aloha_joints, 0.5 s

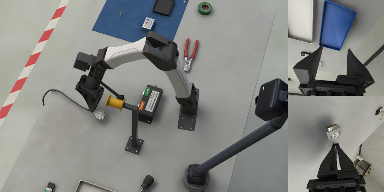R joints -2 22 106 34 56 20, 438 -208 38, 28 54 -79, 20 77 60, 7. L joints 1 23 78 78 89 -4, 396 296 111, 1 -2 -100, 8 100 -1, 75. Camera 146 638 1742, 5 -48 -87, -99 -16 3
[0.013, 0.408, 1.368, 1.355, 1.555, -0.067, 1.00, -0.040, 0.379, 1.852, 0.593, 0.984, 0.354, 0.10]

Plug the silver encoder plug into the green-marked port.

[0.013, 0.408, 1.368, 1.355, 1.555, -0.067, 1.00, -0.314, 0.286, 1.969, 0.786, 0.912, -0.056, 0.00]
